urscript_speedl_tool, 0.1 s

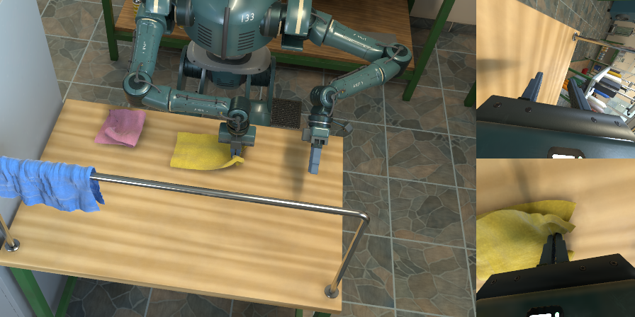R 89 1395 1098, 1 100 0, 99 -1 -11, 4. L 302 1253 942, -9 65 -75, -8 -76 -65, 49. Base. Camera 2210, 6 79 61, 100 -7 0

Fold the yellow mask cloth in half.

speedl(in_tool([0.005, -0.004, 0.009, 0.00, 0.00, 0.00]), a=5) # right
rq_move(241) # right
speedl(in_tool([0.000, 0.000, 0.000, 0.00, 0.00, 0.00]), a=5) # left
rq_move(141) # left
set_base([0.000, 0.000, 0.00])
